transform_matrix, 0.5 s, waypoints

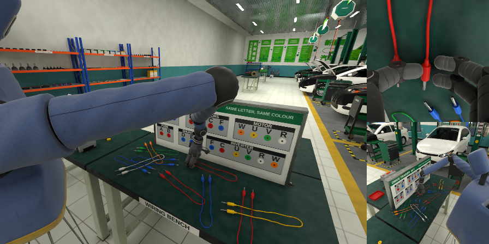R 828 39 9, -5 18 -98, -92 -40 -2, 15, tips 0 -19 158, 15 18 160, -15 18 160. Base. Camera 257 -688 642, 53 78 -34, 83 -56 1
matrix: 0.393 -0.918 -0.051 0.828 -0.901 -0.396 0.176 0.039 -0.182 -0.023 -0.983 0.009; gripper: 0.015; thumb: 0.000 -0.019 0.158; index: 0.015 0.018 0.160; middle: -0.015 0.018 0.160
base: 0.000 0.000 0.000

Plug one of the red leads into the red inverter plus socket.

matrix: 0.388 -0.918 -0.078 0.826 -0.904 -0.395 0.165 0.037 -0.182 0.006 -0.983 0.005; gripper: 0.007; thumb: 0.000 -0.018 0.158; index: 0.015 0.009 0.160; middle: -0.015 0.014 0.160
